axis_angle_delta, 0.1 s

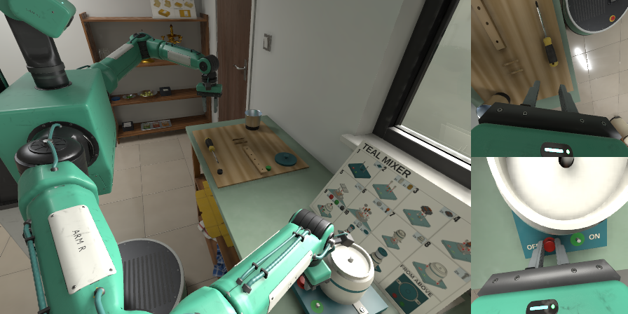R 571 -498 45, 15 -1 -99, 0 -100 1, 22. L 547 302 190, 0 1 -100, -88 48 0, 40. Base. Camera 275 -729 647, 30 76 -57, 94 -35 3

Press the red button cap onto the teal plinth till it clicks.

right position: 0.0 0.0 0.0; rotation: 0.98 0.20 0.04 0.4; gripper: 1.4
left position: 0.0 0.0 0.0; rotation: -1.00 0.07 0.00 0.1
base: 0.0 0.0 0.0
